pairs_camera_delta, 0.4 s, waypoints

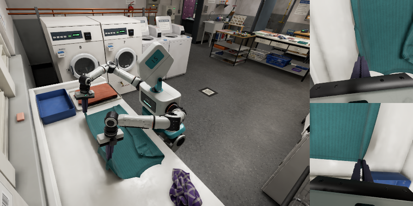R -548 61 1269, -20 86 47, -78 15 -61, 7. L -257 300 908, -19 86 48, 78 -16 60, 2. Base. Camera 1731, 6 -82 -57

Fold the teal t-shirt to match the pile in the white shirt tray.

R: position x=+29 y=-21 z=+10 rotation rx=-3.5 ry=-2.7 rz=+3.5 grip=+1 | L: position x=+40 y=-30 z=+15 rotation rx=-2.6 ry=-2.2 rz=+2.9 grip=-1
